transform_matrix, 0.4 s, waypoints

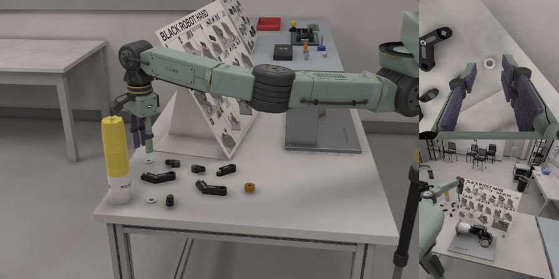R 883 54 63, 0 0 -100, 71 -70 0, 38. Base. Camera 512 1155 609, 15 -89 -43, -99 -16 -2
matrix: 0.703 0.711 0.004 0.883 0.711 -0.703 -0.001 0.054 0.002 0.004 -1.000 0.063; gripper: 0.038
base: 0.000 0.000 0.000

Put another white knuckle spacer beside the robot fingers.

matrix: 0.709 0.705 0.003 0.882 0.705 -0.709 -0.001 0.052 0.001 0.003 -1.000 0.020
